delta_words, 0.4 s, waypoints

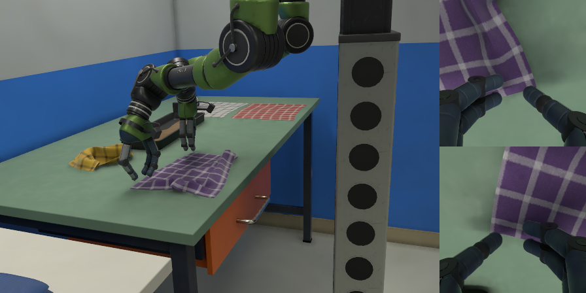R -111 365 1283, 0 100 0, -14 0 -99, 22, tips 0 -20 146, 12 19 146, -12 19 147. L -225 367 1046, 0 100 0, -68 0 -73, 22, tips 0 21 146, 12 -19 146, -12 -19 147. Base. Camera 1204, -1 28 96, 100 5 0

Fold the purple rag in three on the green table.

R down 4t500500500i500500500m500501500 L down 4t500501500i500500500m500500500 B500500500
